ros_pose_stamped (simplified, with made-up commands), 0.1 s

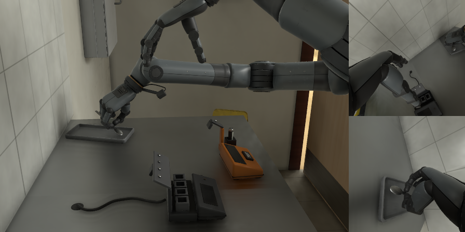R 785 -384 38, 29 -25 -93, 76 65 6, 0, tips 17 35 108, 24 52 110, 6 45 64, -14 43 57. L 597 -91 311, 0 0 -100, -100 0 0, 96, tips 17 13 122, 29 -106 123, 6 -107 125, -18 -107 121. Camera 635 720 481, -4 -94 -35, -100 5 -1
right_pose: {position: {x: 0.7853, y: -0.3843, z: 0.0380}, orientation: {x: 0.417, y: 0.888, z: -0.052, w: 0.185}}
right_gripper: {position: 0.0000}
right_thumb: {thumb_x: 0.0171, thumb_y: 0.0345, thumb_z: 0.1081}
right_index: {index_x: 0.0244, index_y: 0.0524, index_z: 0.1095}
right_middle: {middle_x: 0.0056, middle_y: 0.0449, middle_z: 0.0636}
right_ring: {ring_x: -0.0135, ring_y: 0.0426, ring_z: 0.0569}
left_pose: {position: {x: 0.5965, y: -0.0912, z: 0.3114}, orientation: {x: -0.707, y: 0.707, z: 0.000, w: 0.000}}
left_gripper: {position: 0.0960}
left_thumb: {thumb_x: 0.0168, thumb_y: 0.0126, thumb_z: 0.1220}
left_index: {index_x: 0.0291, index_y: -0.1060, index_z: 0.1235}
left_middle: {middle_x: 0.0056, middle_y: -0.1069, middle_z: 0.1246}
left_ring: {ring_x: -0.0180, ring_y: -0.1070, ring_z: 0.1210}

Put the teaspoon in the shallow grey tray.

right_pose: {position: {x: 0.7887, y: -0.3841, z: 0.0247}, orientation: {x: 0.417, y: 0.888, z: -0.052, w: 0.186}}
right_thumb: {thumb_x: 0.0201, thumb_y: 0.0405, thumb_z: 0.1051}
right_index: {index_x: 0.0244, index_y: 0.0454, index_z: 0.1054}
right_middle: {middle_x: 0.0056, middle_y: 0.0450, middle_z: 0.0635}
right_ring: {ring_x: -0.0135, ring_y: 0.0426, ring_z: 0.0568}
left_pose: {position: {x: 0.5968, y: -0.0910, z: 0.3113}, orientation: {x: -0.708, y: 0.707, z: 0.000, w: 0.000}}
